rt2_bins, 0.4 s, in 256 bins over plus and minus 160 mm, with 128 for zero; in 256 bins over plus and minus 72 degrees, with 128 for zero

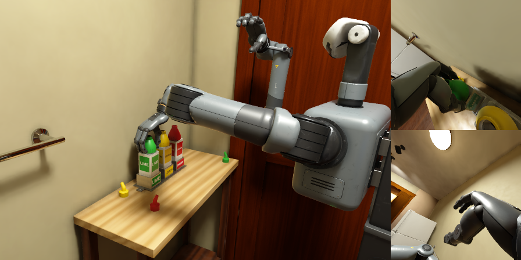R 369 18 572, -19 93 -32, 6 33 94, 68, tips 17 4 124, 27 89 125, 6 89 125, -16 89 121. L 654 207 161, 0 0 -100, -15 -99 0, 52, tips 17 -12 124, 27 -81 125, 6 -80 125, -16 -80 121. Base. Camera -113 829 521, 63 -73 -28, -75 -66 4

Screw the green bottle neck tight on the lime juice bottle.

0 128 128 128 128 128 128 72 128 128 128 128 128 128 128 128 128 128 128 128 127 128 127 128 128 57 166 130 99 121 127 141 125 128 134 126 128 131 128 128 128 128
